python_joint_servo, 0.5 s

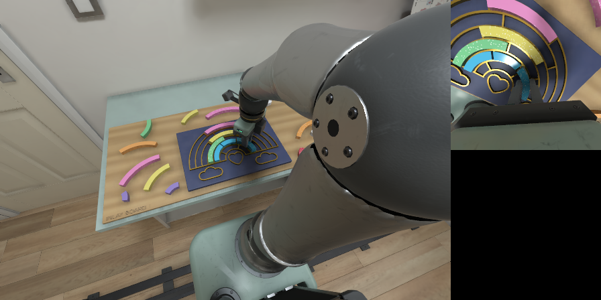R joints 24 -7 13 135 2 52 131, 337 -51 848, 0 0 -100, 61 -80 0, 16. Torso joints 332. Base. Head -17 55. Camera 1 129 1333, 55 -17 -82, -30 -96 0
arm.servo_j([0.418, -0.119, 0.232, 2.352, 0.034, 0.902, 2.282])
arm.gripper.move(0.016)
torso.move(0.332)
base.move(0.000, 0.000, 0.000)
head.move(-0.300, 0.963)

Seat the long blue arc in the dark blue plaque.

arm.servo_j([0.418, -0.108, 0.233, 2.363, 0.032, 0.879, 2.285])
arm.gripper.move(0.026)
head.move(-0.302, 0.963)
